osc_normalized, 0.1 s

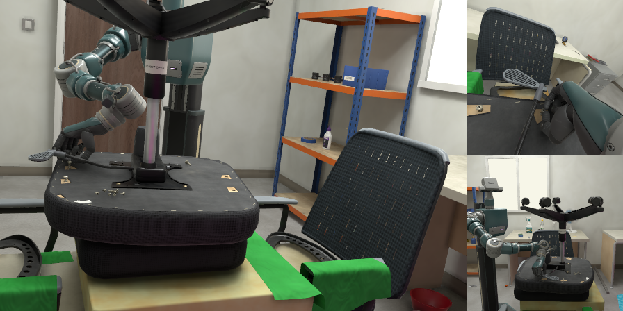R 599 61 824, 33 1 -95, 30 -95 10, 0, tips 15 37 105, 20 55 108, 6 44 73, -10 40 66, -22 39 59. Camera 1526 888 1144, -91 -37 -21, -40 91 11

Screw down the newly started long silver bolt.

[0.000, 0.000, 0.000, 0.000, 0.000, 0.000, 0.99, -0.002, -0.023, 0.009, -0.006, 0.023, 0.012, 0.000, 0.000, 0.000, 0.000, 0.000, 0.000, 0.000, 0.000, 0.000]
